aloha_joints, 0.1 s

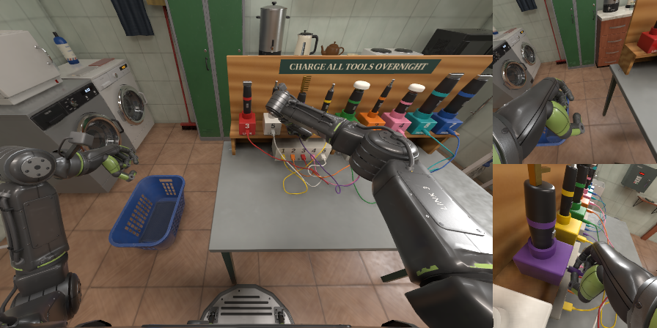R joints 86 14 -86 56 42 -104 136, 664 -215 149, 36 -6 -93, -5 -100 5, 0, tips 17 36 106, 18 56 109, 7 45 64, -10 43 57, -22 42 52. L joints 17 36 22 124 53 -99 36, 441 336 181, 16 -44 -88, -96 -28 -4, 17, tips 17 -25 106, 17 -69 107, 6 -44 74, -10 -40 66, -22 -39 59. Torso joints 387. Base. Head 0 46. Camera 101 1 557, 70 0 -72, 0 -100 0
[0.288, 0.629, 0.389, 2.162, 0.918, -1.730, 0.622, 0.17, 0.017, -0.025, 0.106, 0.017, -0.069, 0.107, 0.006, -0.044, 0.074, -0.010, -0.040, 0.066, -0.022, -0.039, 0.059, 1.493, 0.252, -1.496, 0.981, 0.734, -1.810, 2.366, 0.00, 0.017, 0.036, 0.106, 0.018, 0.056, 0.109, 0.007, 0.045, 0.064, -0.010, 0.043, 0.057, -0.022, 0.042, 0.052, 0.387, 0.000, 0.000, 0.000, 0.000, 0.801]

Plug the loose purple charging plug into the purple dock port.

[0.290, 0.628, 0.386, 2.157, 0.916, -1.728, 0.621, 0.18, 0.017, -0.024, 0.107, 0.017, -0.069, 0.107, 0.006, -0.044, 0.074, -0.010, -0.040, 0.066, -0.021, -0.039, 0.059, 1.491, 0.238, -1.498, 0.952, 0.711, -1.773, 2.372, 0.00, 0.023, 0.064, 0.084, 0.027, 0.026, 0.081, 0.007, 0.045, 0.063, -0.010, 0.043, 0.056, -0.022, 0.042, 0.052, 0.387, 0.000, 0.000, 0.000, -0.002, 0.800]
